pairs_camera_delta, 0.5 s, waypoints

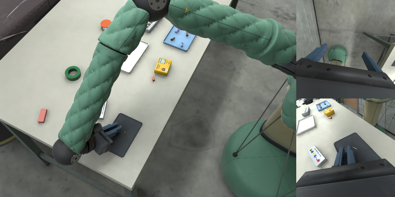R -114 104 991, 62 -25 74, 69 62 -37, 10. L 275 357 587, 0 52 86, -80 -51 31, 110. Camera 922, 0 -52 -86

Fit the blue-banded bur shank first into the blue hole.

R: position x=+0 y=+1 z=+3 rotation rx=+0.0 ry=+0.1 rz=-0.1 grip=-3 | L: position x=+0 y=+0 z=+0 rotation rx=+0.0 ry=-0.1 rz=+0.0
